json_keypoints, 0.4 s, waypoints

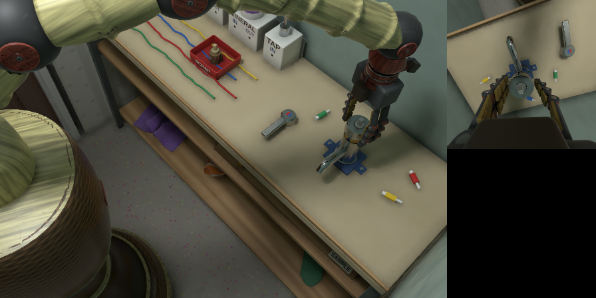R 799 -90 138, 0 0 -100, -12 99 0, 63. Camera 310 -536 973, 18 50 -85, 94 -35 0
{"arm": {"points": [798.8, -90.1, 257.7, 803.8, -131.7, 137.8, 793.5, -49.1, 137.6]}}

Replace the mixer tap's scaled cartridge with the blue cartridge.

{"arm": {"points": [798.8, -90.6, 257.9, 829.4, -119.1, 138.0, 767.9, -63.0, 137.9]}}
